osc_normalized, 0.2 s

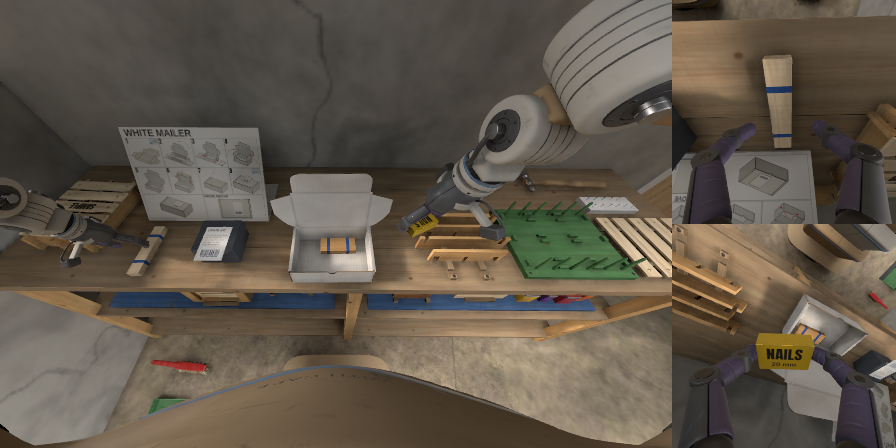R 371 -167 271, 27 13 -96, -43 90 0, 56, tips 0 -36 146, 0 36 146. L 442 595 70, 29 0 -96, -1 100 0, 65, tips 0 41 146, 0 -41 146. Base. Head 0 52. Camera 93 2 620, 61 0 -79, 0 -100 0

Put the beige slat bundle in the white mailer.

[0.000, 0.000, 0.000, 0.000, 0.000, 0.000, 0.35, 0.000, 0.000, 0.000, 0.000, 0.000, 0.000, 0.027, -0.011, -0.063, 0.000, 0.000, 0.000, 0.12, 0.000, -0.032, 0.000, 0.000, 0.033, 0.000, 0.000, 0.000, 0.000, 0.000, 0.000]
